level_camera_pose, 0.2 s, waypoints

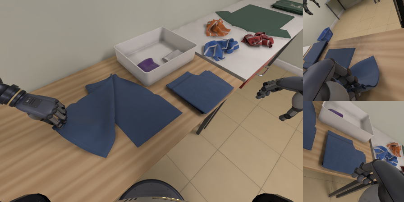R 382 347 246, 0 100 0, -30 0 95, 72, tips 15 3 124, 21 90 126, 4 90 125, -12 91 122, -27 91 109. L -352 452 235, 6 100 -1, -99 6 10, 0, tips 17 -44 122, 23 -57 126, 5 -55 125, -13 -51 121, -28 -53 109. Base. Head 0 53. Camera 1390, 0 80 61, 100 0 0
R596587312500600500470500595072t500500500i500500500m500500500r500500500l500500500 L412613309506600499401506510000t500500500i500500500m500500500r500500500l500500500 B500500500 E500500

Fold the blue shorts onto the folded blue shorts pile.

R595587311500600500470500595072t500499500r500501500l500502500 L424598314500600500400500500000t503477488i497517493m500508496 B500500501 E500501
